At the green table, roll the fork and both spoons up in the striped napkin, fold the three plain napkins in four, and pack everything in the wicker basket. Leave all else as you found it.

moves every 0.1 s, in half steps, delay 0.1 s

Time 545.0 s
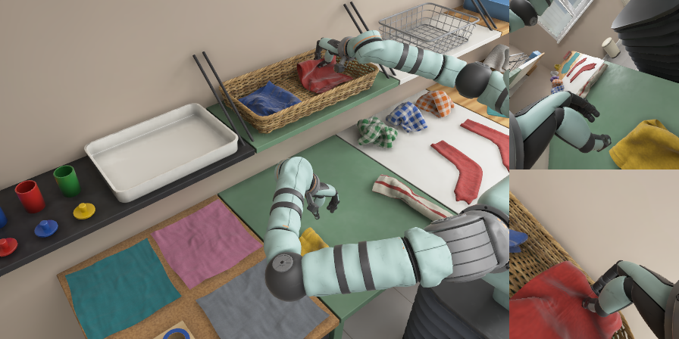C542 R539663553468586541448448568000t511527604i515541605m502539606e636655503 L536723454500600500416500445034t513484604i518437606m504437606e508680371

R501506503502500501500
R501506503
R501506503501500503500
R501506503502500504500
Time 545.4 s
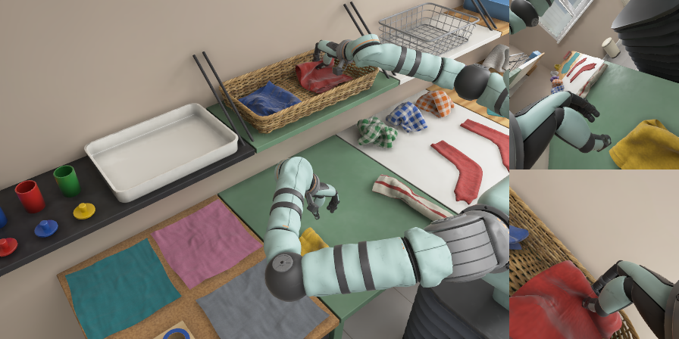C542 R538665554468585542448447568000t511528604i515541605m502539606e636656503 L536723454500600500416500445034t513484604i518437606m504437606e508680371

R501506503
R501506503502500501500
R501506503502500501500
R502508501
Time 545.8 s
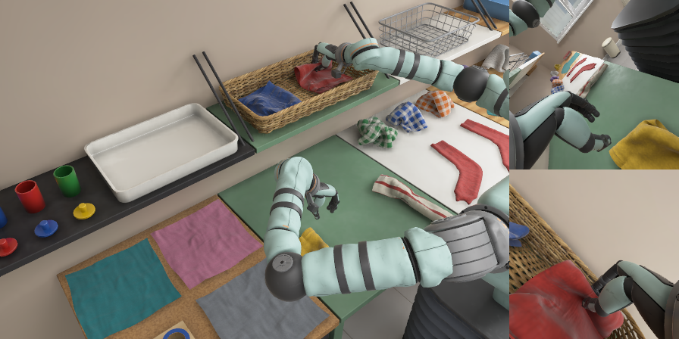C542 R537667555467584543449446567000t511528604i515541605m502539606e635657502 L536723454500600500416500445034t513484604i518437606m504437606e508680371

R502508501502500501500
R502508504
R502508504502500501500
R502506501501500503500
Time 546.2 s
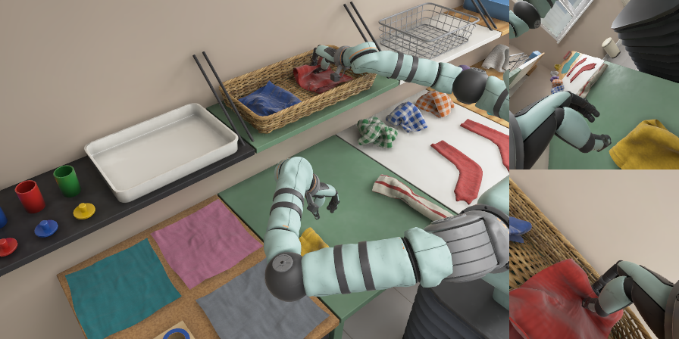C542 R536669556466583544449445566000t511528604i515541605m502539606e635659502 L536723454500600500416500445034t513484604i518437606m504437606e508680371

R503502499
hold
R503498499
hold
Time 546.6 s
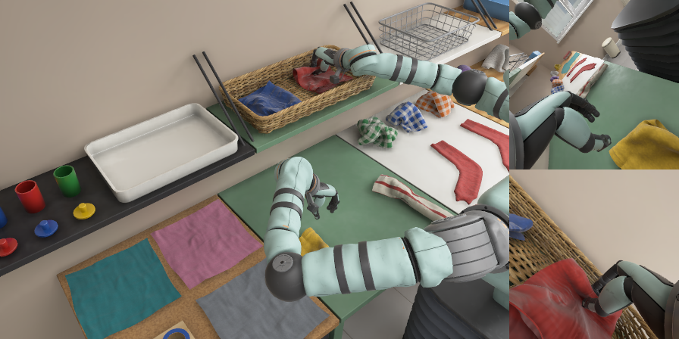C542 R536670556466583544450444566000t511528604i515541605m502539606e635659502 L536723454500600500416500445034t513484604i518437606m504437606e508680371

hold
R504496500498500499500t503517495i502489496m502494497
R504496500496500495500t502510497i502496498m501502499
R503496499494500494500t501499500i501510501m500513500
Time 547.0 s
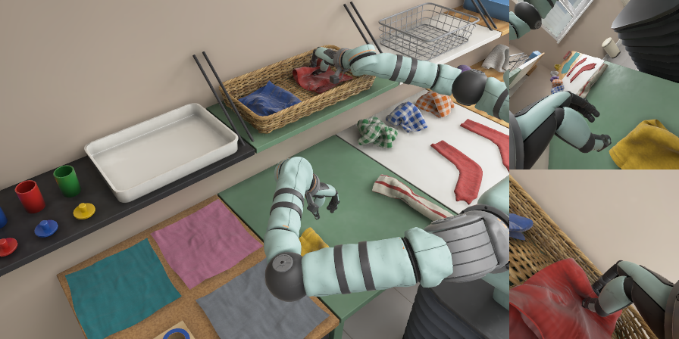C542 R536670556466584543449445567000t512528604i518541605m504540606e634658502 L536723454500600500416500445034t513484604i518437606m504437606e508680371

R501496498493500496500t500492500i500517501m499518499
R503496499495500497500t500490501i500518500m500517499
Ri500511499m500509499
Rt500497500i500504499m500503500
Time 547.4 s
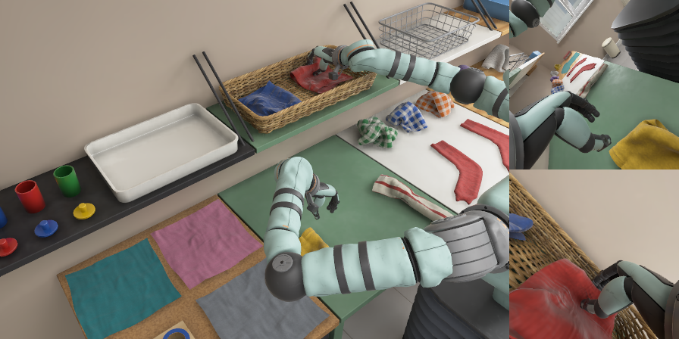C542 R536670556469586540448450569020t512523604i518555606m503556605e633657501 L536723454500600500416500445034t513484604i518437606m504437606e508680371

hold
hold
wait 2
R504492498
R503486499
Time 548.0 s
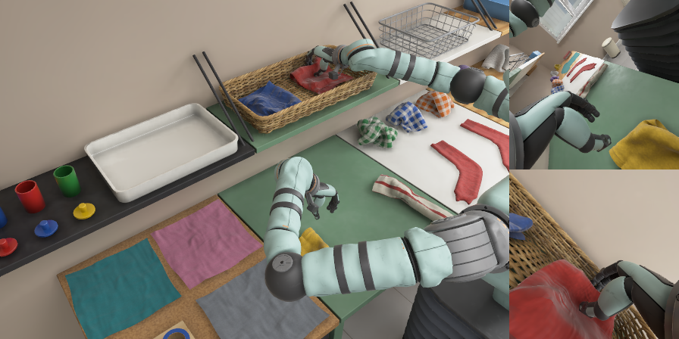C542 R536670556469586540448450569026t513520604i518559605m503559605e633657501 L536723454500600500416500445034t513484604i518437606m504437606e508680371

R504476500498500499500
R505466499
R505460499498500499500e489468491
R506456494497500498500
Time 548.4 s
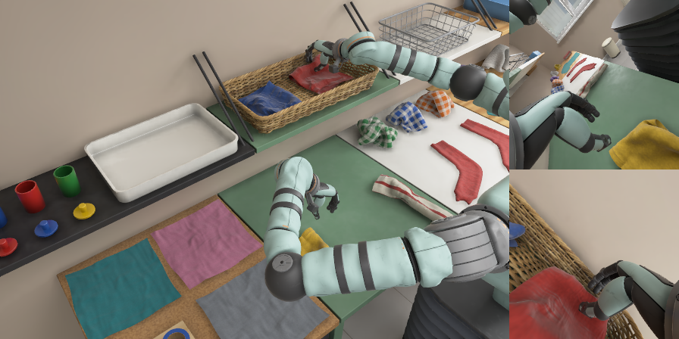C542 R536664556470587539447451569026t513520604i518559605m503559605e631652500 L536723454500600500416500445034t513484604i518437606m504437606e508680371

R511454488497500498500
R514456483497500498500
R518458480495500497500
R520464477496500495500
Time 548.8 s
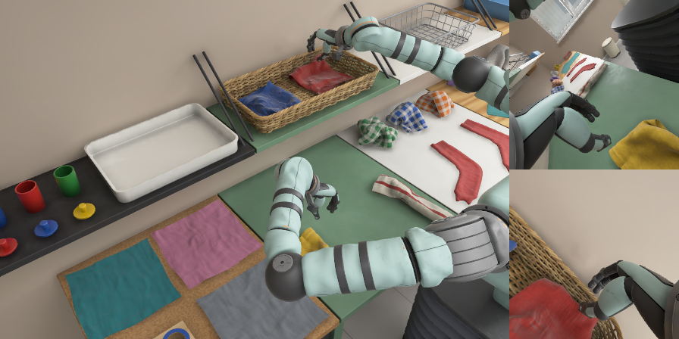C542 R538655553472589536446454571026t513520604i518559605m503559605e632647500 L536723454500600500416500445034t513484604i518437606m504437606e508680371

R522468478494498494500
R524470479489496491500
R525472477487496490500
R527476477487496490500
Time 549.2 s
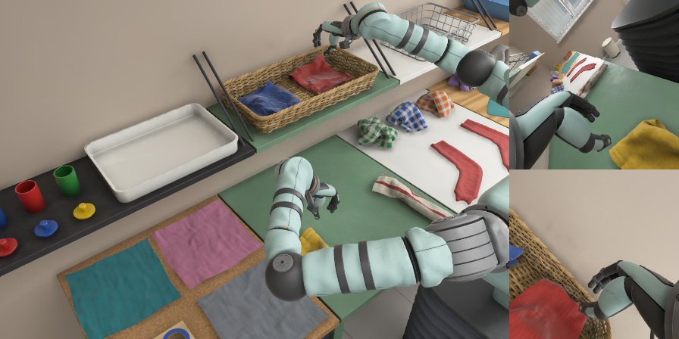C542 R542649549476592530443461572026t513520604i518559605m503559605e634644500 L536723454500600500416500445034t513484604i518437606m504437606e508680371

R530478476488494489500
R531478474486494488500
R535480472486494488500
R536482470487494490500
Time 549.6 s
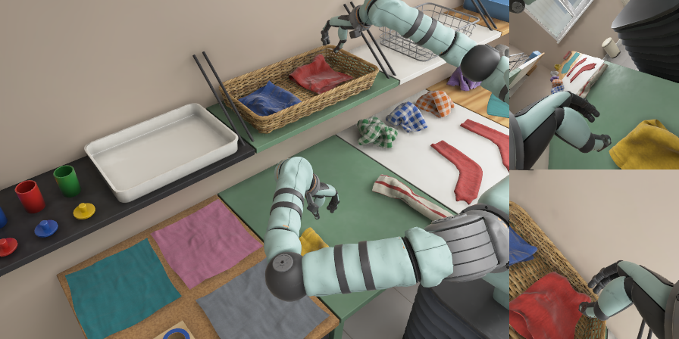C542 R548645543483596520437474573026t513520604i518559605m503559605e636641501 L536723454500600500416500445034t513484604i518437606m504437606e508680371

R534488473489496491500
R532492477489496491500
R523494483492496493500
R516496488496498495500
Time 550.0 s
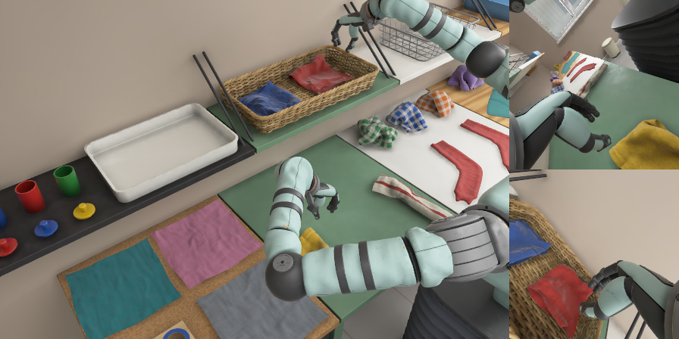C542 R555643537489599511432484572026t513520604i518559605m503559605e640640503 L536723454500600500416500445034t513484604i518437606m504437606e508680371

hold
hold
hold
R508496493500498500500t500494500i500506500m500506500 L503498499
R517496487500496500500t500493500i500507500m500507500 L503500499
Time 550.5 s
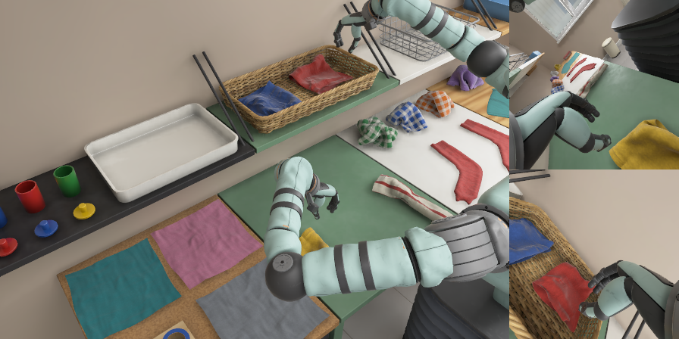C542 R556643537490599510432486572027t513520604i518559605m503559605e640640503 L536723454500600500416500445034t513484604i518437606m504437606e508680371

R528498479499492502500 L503504499
R538498471499488502500 L503506499
R546500464500486500500 L504508500
R551500460498484499500 L504508500
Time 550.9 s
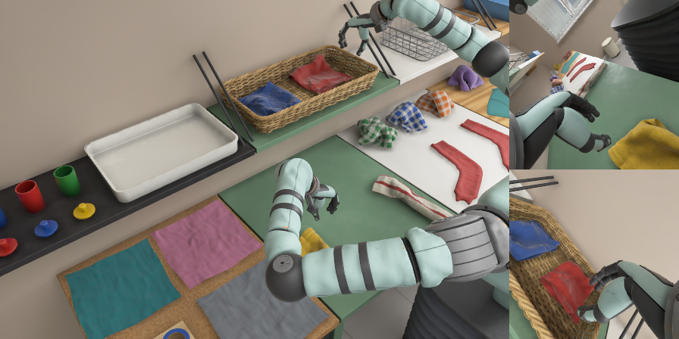C542 R560643532489599510428485568039t512514604i518566605m503566605e646642507 L536724454500600500416500445034t513484604i518437606m504437606e508681371

R551498460498484499500 L502510501
R550500462498484499500 L502510501
R546502464498482499500 L503510499
R545502466498482499500 L503512499
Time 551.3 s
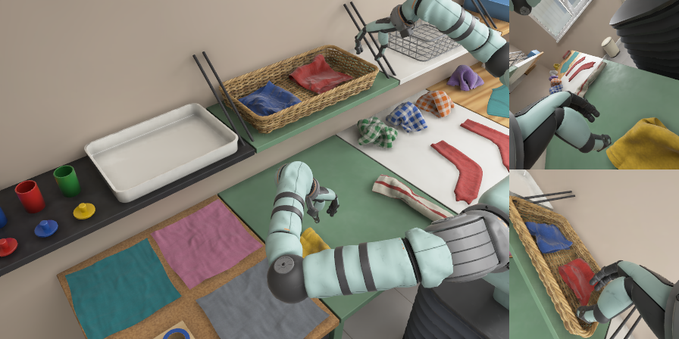C542 R571644524488599509421485559040t512513604i518566605m503566605e657645511 L536727454500600500416500445034t513484604i518437606m504437606e509683371

R544502468498482499500 L502512501
R541502468500482500500 L502512501502500501500
R539504472500484500500 L503512499
R536504474498482499500 L503512499
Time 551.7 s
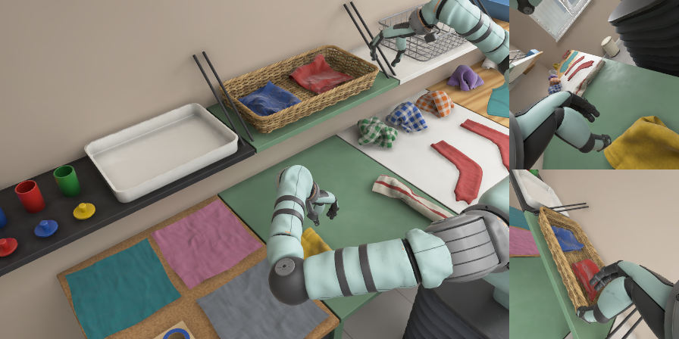C542 R581645516486599507413485546040t512513604i518566605m503566605e669648513 L536731454500600500416500445034t513484604i518437606m504437606e510685371

R535508476499480497500 L503512499
R533514480499480497500 L500514500
R532522481498478499500 L500514500
R532528481498478499500 L503514499
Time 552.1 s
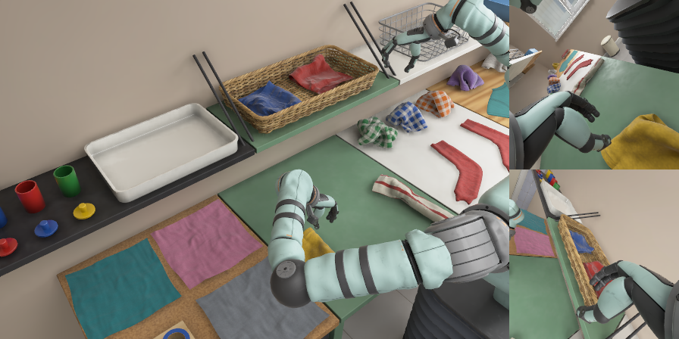C542 R588648511487599505407486532040t512513604i518566605m503566605e676652514 L536734455500600500416500445034t513484604i518437606m504437606e511687372

R531534483499478497500 L503514499
R530542485499478497500 L503514499
R529548486499478497500 L502516501
R527550485500478500500 L502516501
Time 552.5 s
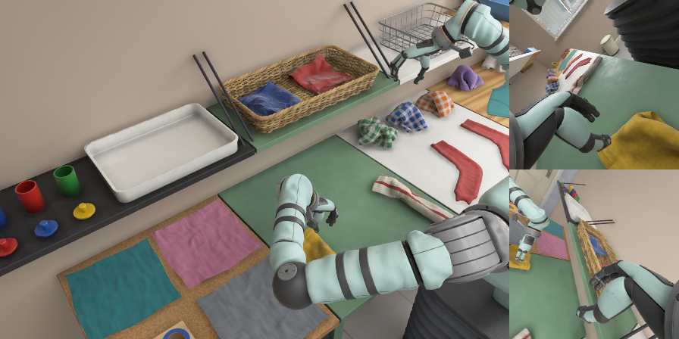C542 R594658508487599502402487516040t512513604i518566605m503566605e683661514 L536738455500600500416500445034t513484604i518437606m504437606e512689372

R527552485500478500500 L503514499500502500500
R526556487499478497500 L503514499
R523558488499478497500 L501516498
R521558487499478497500e516556488 L501516498
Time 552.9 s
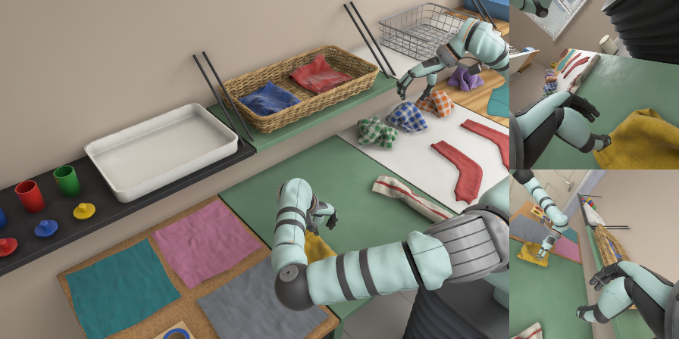C542 R600670505488599500401488499040t512513604i518566605m503566605e690671512 L537742455500600500416500446034t513484604i518437606m504437606e513692372

R520556486499478497500e512556486 L502514501
R518556485501478498500 L500512500
R516552484501480498500 L500510500
R516550484499480497500 L503512499
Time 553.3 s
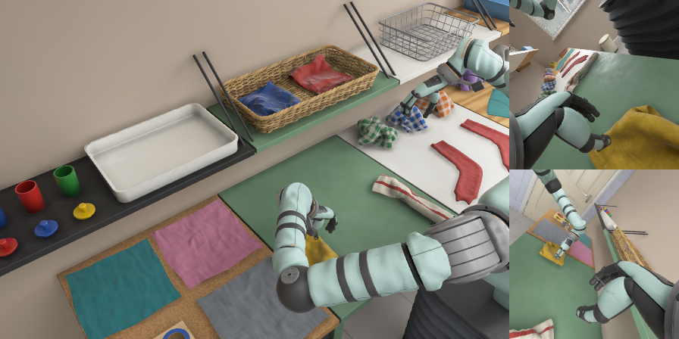C542 R604682503488599499402488485040t512513604i518566605m503566605e692680509 L536746455500600500416500446034t513484604i518437606m504437606e513693373

R515548486499482497500 L503512499
R512548486502486497500 L501510498
R511548485502486497500e503536483 L501510498
R510548483502486497500e501536482 L501510498
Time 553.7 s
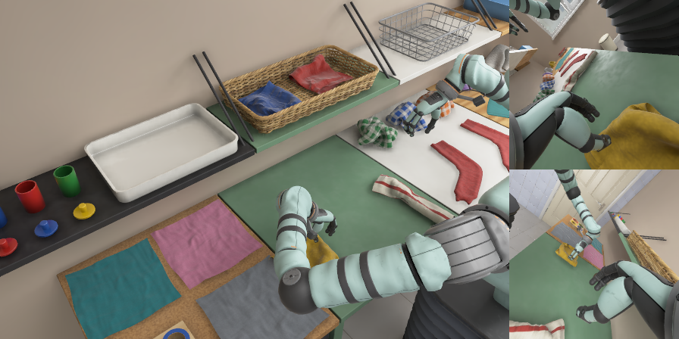C542 R607695500491600498405491470040t512513604i518566605m503566605e695690505 L537749455500600500416500446034t513484604i518437606m504437606e514695373

R510548483502486497500e503532483 L501510498
R510548483502486497500e503530483 L501510498
R509550484502486497500e500530484 L501508498
R506550485502488497500e498528483 L501508498501502498500
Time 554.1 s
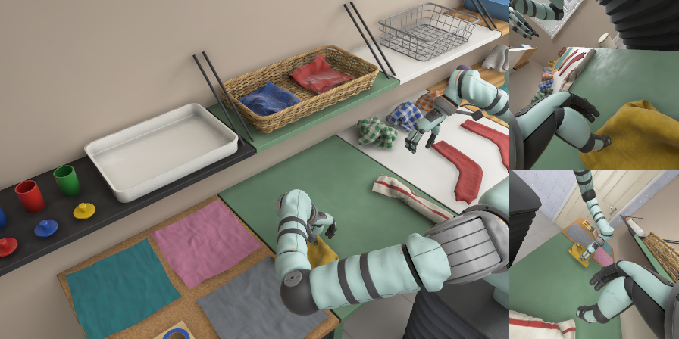C542 R609705497493600498408493461040t512513604i518566605m503566605e697695501 L537752455500600500416500446034t513484604i518437606m504437606e515696373

R505548484502488497500e497528482 L503508499
R506550482502486497500e497528482 L503508499
R505552484502486497500e495528481 L501508498
R502550485502486497500e492526482 L501508498
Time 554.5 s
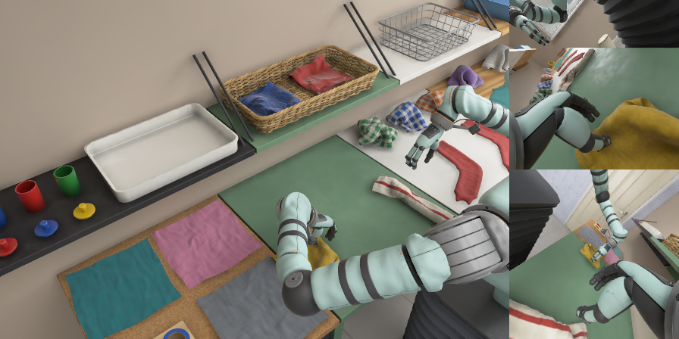C542 R610717493496600499413496452040t512513604i518566605m503566605e697702497 L537754455501600501415501447034t513484604i518437606m504437606e516698374

R502544485502488497500e493522484 L501506498
R501538487502490497500e492520486 L501504498
R501526491501494498500 L501502498
R501514494501496498500
